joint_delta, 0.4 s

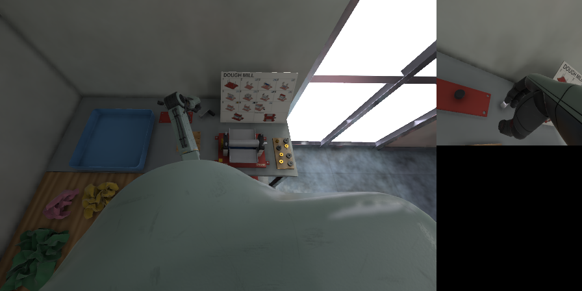R joints 1 22 84 -24 -78 40, 710 -82 919, -1 0 -100, 74 -67 0, 41, tips 20 26 149, 30 86 150, 8 86 150, -13 48 80. Torso joints 739. Base. Camera 89 -22 1699, 43 -15 -89, -34 -94 0

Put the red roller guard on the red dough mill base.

R461594288551658425501t500500500i500500500m500500500r500500500 B500500500
